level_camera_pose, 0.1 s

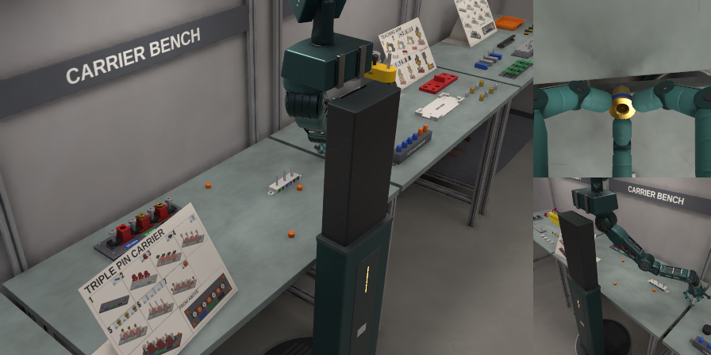R 232 1142 2080, 0 100 0, 25 0 -97, 20, tips 0 -20 136, 16 9 136, -15 9 136. Base. Camera 1174, -1 52 85, 100 1 0
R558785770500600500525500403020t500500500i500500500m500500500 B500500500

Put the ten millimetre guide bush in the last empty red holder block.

R558783770500600500525500403006t500502499i496497497m504498498
